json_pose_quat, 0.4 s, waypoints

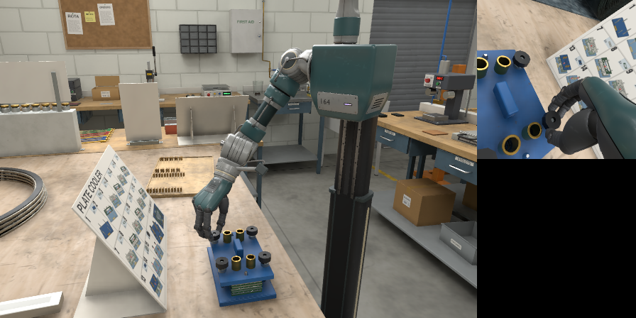R 544 -58 87, 1 1 -100, 100 5 1, 21, tips 13 29 124, 24 67 126, 6 65 125, -10 41 57, -22 41 51. Base. Camera 1042 529 545, -67 -67 -32, -71 71 0
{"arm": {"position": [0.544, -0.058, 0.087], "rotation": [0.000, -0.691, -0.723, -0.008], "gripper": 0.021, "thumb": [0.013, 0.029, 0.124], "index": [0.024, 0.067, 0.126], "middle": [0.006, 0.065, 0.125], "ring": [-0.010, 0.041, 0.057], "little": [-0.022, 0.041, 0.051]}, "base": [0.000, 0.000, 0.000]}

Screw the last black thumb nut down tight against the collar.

{"arm": {"position": [0.546, -0.059, 0.087], "rotation": [-0.003, -0.538, -0.843, -0.005], "gripper": 0.028, "thumb": [0.014, 0.027, 0.124], "index": [0.024, 0.070, 0.126], "middle": [0.006, 0.069, 0.125], "little": [-0.022, 0.041, 0.052]}}
